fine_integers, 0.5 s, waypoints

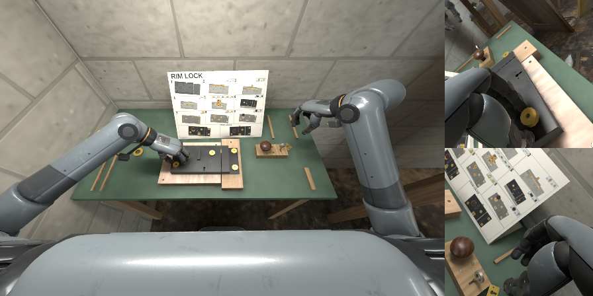R 481 -293 1040, 0 0 -100, 90 44 0, 28, tips 17 25 124, 26 69 125, 6 70 124, -13 40 67. L 403 177 929, -2 -3 -100, 2 100 -4, 28, tips 17 -24 124, 25 -68 125, 6 -68 124, -13 -40 66. Base. Camera 120 0 1454, 55 -1 -84, -1 -100 0
48129,-29325,103972,16598,26598,-25,2808,1693,2470,12387,2551,6901,12503,560,6954,12448,-1312,4050,6697,40292,17715,92861,-318,-31262,547,2756,1711,-2383,12383,2541,-6793,12507,560,-6786,12426,-1311,-4024,6625,0,0,0

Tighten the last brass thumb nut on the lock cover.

48131,-29364,103950,16603,26605,-21,2816,1679,2480,12402,2560,6894,12505,560,6972,12451,-1336,4048,6707,37516,17009,92914,-317,-31277,449,2461,1688,-2592,12327,2506,-6774,12505,560,-6791,12422,-1332,-4043,6613,15,0,-7
